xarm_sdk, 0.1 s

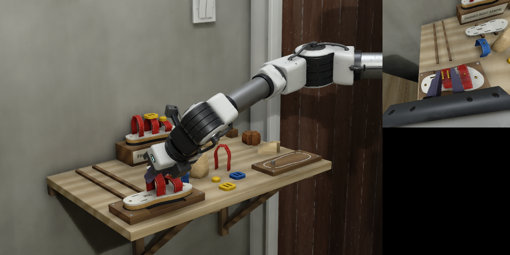R 552 637 914, 72 16 -67, 21 -98 -1, 21. Base. Camera -479 1044 1328, 87 -42 -27, -44 -90 -3
arm.set_servo_cartesian([551.6, 637.3, 913.7, -179.3, -47.6, 11.7])
arm.set_gripper_position(163)
base.move(0.0, 0.0, 0.0)

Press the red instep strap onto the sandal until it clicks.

arm.set_servo_cartesian([554.5, 637.3, 900.8, -179.5, -46.6, 11.8])
arm.set_gripper_position(0)
base.move(0.0, 0.2, 0.0)
